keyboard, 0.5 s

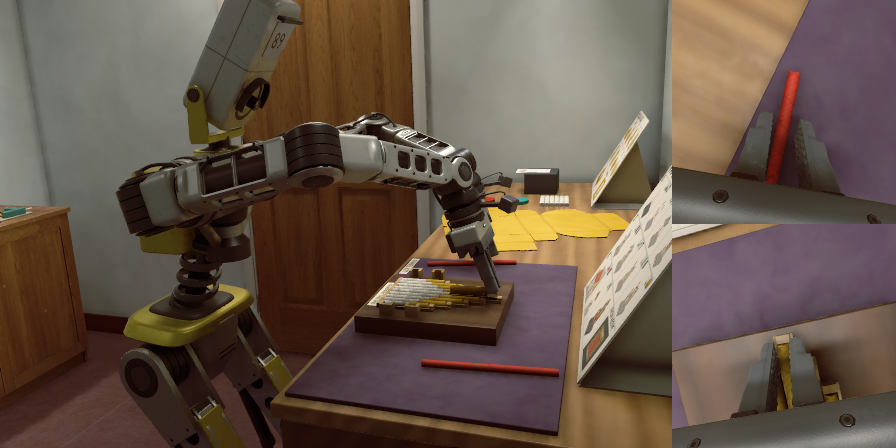R 256 384 1086, 32 94 -13, -38 0 -93, 12. L 330 411 1403, 34 94 -5, -14 0 -99, 21. Base. Camera 457, -1 23 97, 100 6 0

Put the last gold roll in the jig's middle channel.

R> a3 f6 w1 k1 l2 x2 L> d1 f10 s1
